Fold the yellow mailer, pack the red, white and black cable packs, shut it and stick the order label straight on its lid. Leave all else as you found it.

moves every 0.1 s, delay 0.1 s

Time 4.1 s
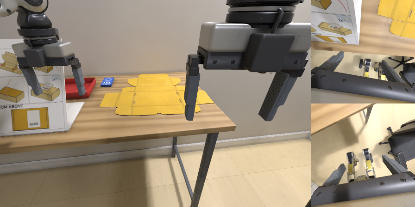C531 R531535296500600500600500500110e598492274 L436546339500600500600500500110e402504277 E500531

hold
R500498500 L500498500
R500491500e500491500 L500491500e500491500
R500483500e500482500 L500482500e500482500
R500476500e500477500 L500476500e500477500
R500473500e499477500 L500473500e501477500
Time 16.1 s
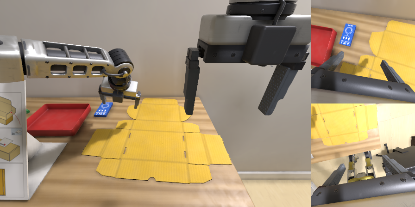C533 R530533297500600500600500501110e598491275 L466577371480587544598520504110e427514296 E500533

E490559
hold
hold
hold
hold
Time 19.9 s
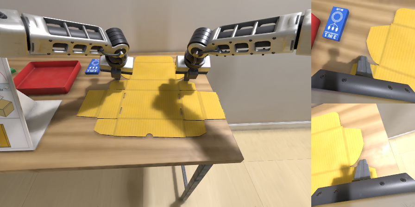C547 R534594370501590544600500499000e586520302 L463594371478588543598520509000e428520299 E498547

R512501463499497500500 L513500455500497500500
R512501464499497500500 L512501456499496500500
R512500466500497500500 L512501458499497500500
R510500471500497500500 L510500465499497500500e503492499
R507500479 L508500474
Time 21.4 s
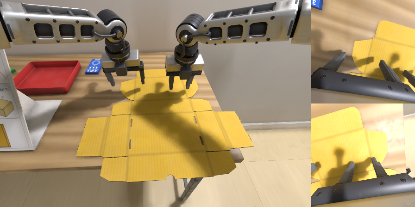C547 R522591354499599513600500507051e578517305 L478588358504598517600495506100e426519299 E498547

R500512500 L500506500
R501510500 L500504501
hold
hold
hold
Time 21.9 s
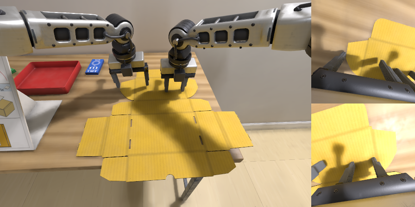C547 R520595355499599511600500507051e575520306 L480592359504599514600495506100e429522300 E498547

hold
hold
L499501502
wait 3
R501512500 L496501502
R501513500 L492502503
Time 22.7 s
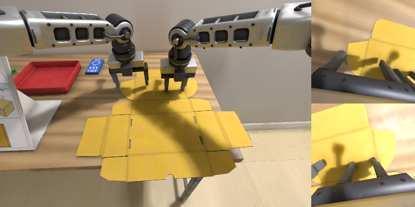C547 R520595355499599511600500507051e575520306 L480592359504599514600495506100e429522300 E498547

L494507503
L501512502
L508510501
L511504501
L509498501
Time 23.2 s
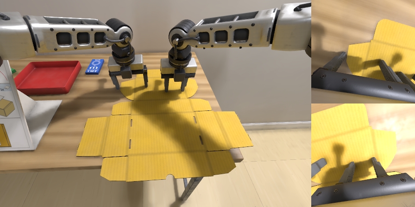C547 R520595355499599511600500507051e575520306 L480595360504599515600495506100e429524301 E498547

L505493501
L506488501
L507485501500501498500
L509483501
L512483502500500497500
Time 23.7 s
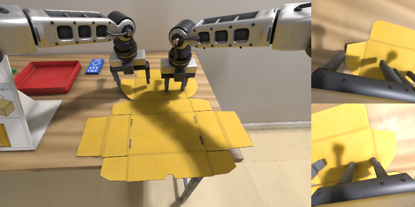C547 R520595355499599511600500507051e575520306 L481590360504599514600495506101e431522301 E498547

L513486502500500497500
L511489501500501496500
L497496500500501493500
L482504500500501491500
L479518500500501492500
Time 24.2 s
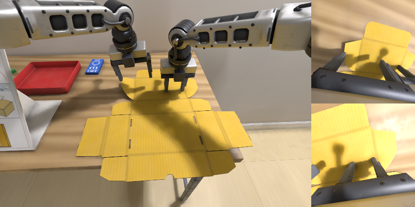C547 R520595355499599511600500507051e574520306 L482584360511598515599488506100e429520300 E498547

L489527500500501494500
L501522501500501496500
L508508502500501497500
L509495501501501495500
L505488500501501492500e491496497
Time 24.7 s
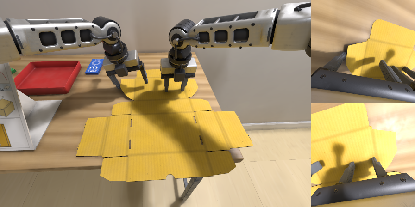C547 R520595355499599511600500507051e574520306 L480592360521597515598479503100e422526299 E498547

L504483501500501490500
L507482501500501490500
L508490497497501493500
L507500492494500498476
L505510489489500506500
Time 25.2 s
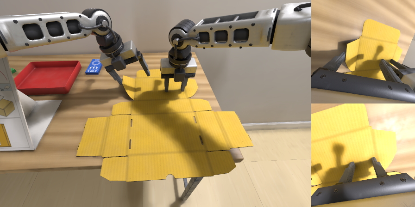C547 R520595355499599511600500507051e575520306 L483584359535593513594465503100e418525297 E498547

L504518488485500514463
L500522487483500517500
L495521487483501518476
L493515490485502516500
L496509494488502512474
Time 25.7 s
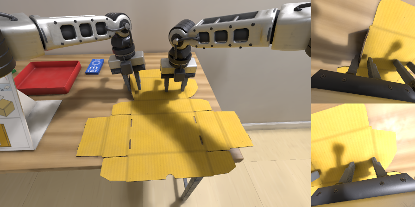C547 R520595355499599511600500507051e575520306 L482592352510599487599491508026e433526302 E498547

L498505498494501507500
hold
hold
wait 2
R496502501
R493492498499500500510
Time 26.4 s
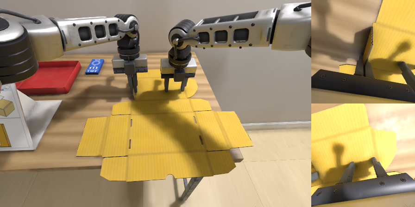C547 R520595355499599511600500507051e574520306 L482593351502598480600499507002e441528303 E498547

R495487480497500500500 L499503500
R504488459495500500513 L500503499
R508493448493500500500e525484490 L501502499
R506496445493501499510 L502502499
R504498445 L503501499
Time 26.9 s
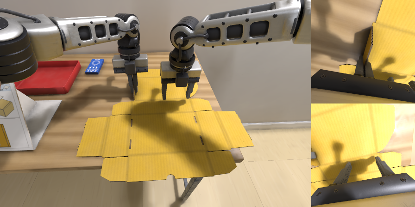C547 R520590338500600502600500507081e580515304 L482593351502598480600499507002e441527302 E498547

R503500446499500499509 L503501498
R503502446500500499500 L503501498
R501504446499500498510 L502500499
R500506446499500498500e500492498
R499509450
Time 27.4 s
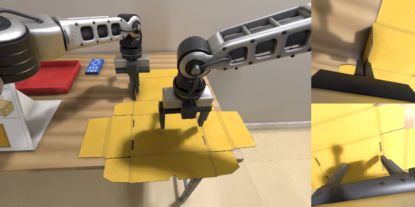C547 R521591308502600501600497507100e587511300 L484593350502598480600500507002e442527303 E498547

R499516468
R499522489 L500499500
R500516499 L500491499508500501500
L500481497517500501500
L500475493523501501500
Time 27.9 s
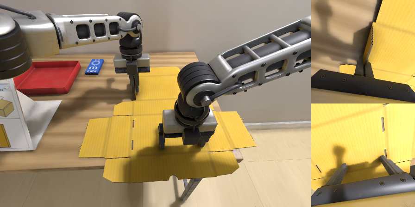C547 R521595298500600501600500507099e587511301 L484591350500599489600500507002e439525302 E498547

L500474490525501502500
L500477487524500502500e476465486
L501481486520500501500
R501510500 L501485487517501501500
R501504500 L501488487515501502500
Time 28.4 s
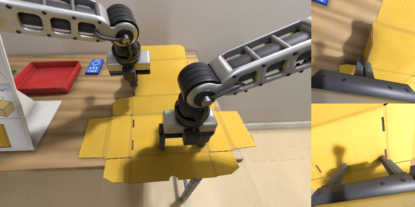C547 R521595298500600501600500507099e587511300 L484579345498594534600499507002e424508296 E498547

R501501500 L501490489511500501500
R500500501 L501494492506500501500
R500500501 L502498495502501501500
hold
R500501502
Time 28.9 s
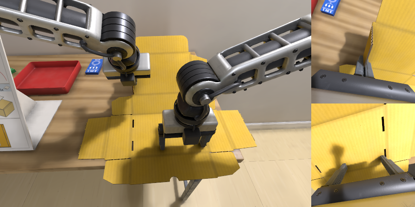C547 R521594297502600500600498507100e586511300 L484575341497587550600500507002e422502293 E498547

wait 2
R500501503 L501502498
R500501505 L501502500 B498500500
R500501507 L501502502 B496500500
R500501509 L501502504 B494500500
R500501511 L501502506 B492500500
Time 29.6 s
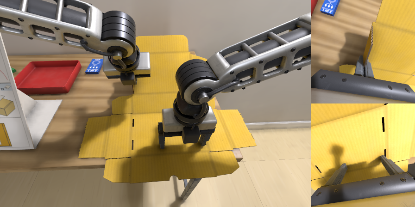C547 R521594298502600500600498507100e586511301 L484575343497587550600500507002e422503293 E498547

R500501513 L501502509 B490500500
R500501515 L500502510 B488500500
R499501516 L500502511 B487500500
R499501517 L500502512 B485500499
R500501518 L501502513 B485500499
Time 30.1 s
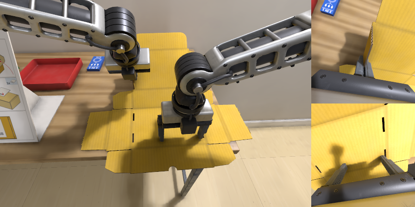C547 R521594304503600500600497507100e586512301 L484575349497587550600500507002e422504294 E498547

R500502518 L501502514 B484500500
R500502519 L501503514 B484500500
R500501519 L500502514 B484500500
R500501518 L501502514 B485500500
R500501517 L501502513 B485500500
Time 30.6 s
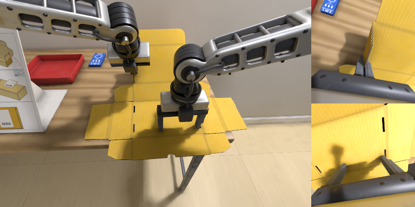C547 R520594313502600500600498507100e585513302 L483575357497587550600500507002e425506296 E498547

R500502517e493499502 L501502512 B486500500
R500501515 L501502511 B487500500
R500501514 L501502510 B488500500
R500501513 L501502508 B490500500
R500502510 L501502506 B492500500
